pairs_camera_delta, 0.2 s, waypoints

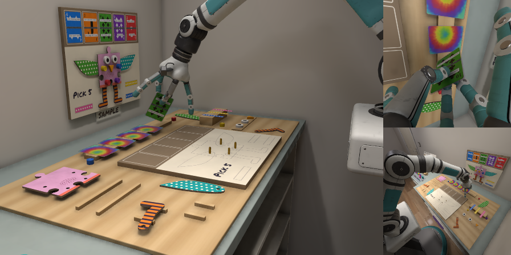R -96 -90 1163, -40 84 37, -22 -48 85, 1, tips 0 -6 146, 98 -32 140, 6 7 147, -7 8 147, -97 -31 141. Base. Camera 336, 0 -96 -27

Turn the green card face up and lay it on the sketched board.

position x=+8 y=+9 z=-28 rotation rx=-11.0 ry=+19.9 rz=+8.6 grip=-1 thumb thumb_x=+0 thumb_y=+3 thumb_z=-2 index index_x=+0 index_y=+0 index_z=+1 middle middle_x=-3 middle_y=-3 middle_z=-2 ring ring_x=+3 ring_y=-3 ring_z=-2 little little_x=-1 little_y=+0 little_z=-1 | base forward=+0 left=+0 turn_left=+0.0
